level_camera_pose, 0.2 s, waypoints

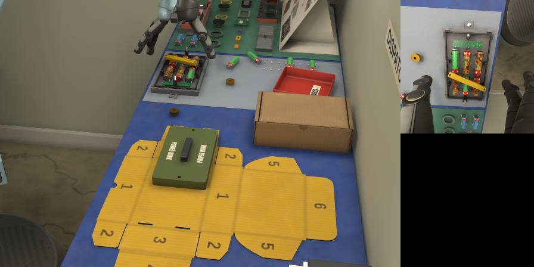R -61 706 1465, 1 100 0, -99 1 15, 152, tips 0 -92 176, 30 119 161, 0 91 178, -30 120 161. Base. Camera 1610, 0 57 82, 100 0 0
R485676616501600500401501515152t500500500i500500500m500500500r500500500 B500500500

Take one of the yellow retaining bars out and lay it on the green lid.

Ri500505497m500499500r500505496
